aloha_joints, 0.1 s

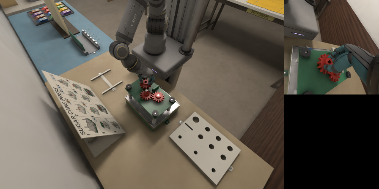R joints -36 14 -20 119 -139 -71 42, 314 174 209, 1 1 -100, -66 76 0, 21, tips 14 21 105, 18 54 105, 4 54 105. Torso joints 576. Base. Camera 615 458 718, -38 -40 -83, -71 70 -1
[-0.620, 0.250, -0.351, 2.080, -2.431, -1.233, 0.734, 0.26, 0.014, 0.021, 0.105, 0.018, 0.054, 0.105, 0.004, 0.054, 0.105, 0.576, 0.000, 0.000, 0.000]

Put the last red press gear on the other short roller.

[-0.617, 0.252, -0.347, 2.094, -2.423, -1.216, 0.695, 0.07, 0.015, 0.039, 0.100, 0.017, 0.043, 0.101, 0.003, 0.049, 0.103, 0.576, 0.000, 0.000, 0.000]
